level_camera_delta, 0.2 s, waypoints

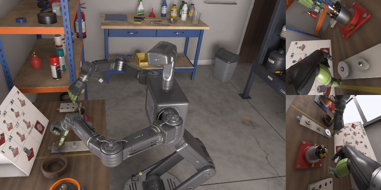R -362 850 1212, -25 96 10, -37 0 -93, 14, tips 15 27 124, 15 68 126, 6 43 74, -10 41 66, -21 39 59. L -406 926 954, -38 90 -22, 49 0 -87, 47, tips 15 -5 125, 15 -89 126, 6 -44 75, -10 -40 66, -22 -39 60. Base. Camera 992, 3 54 84, 100 -6 0

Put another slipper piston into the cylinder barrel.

R451536614507507514501t500500500i500500500m500500499r500500500l500500500 L500500500500500500501t500500500i500500500m500500500r500500500l500500499 B500500500
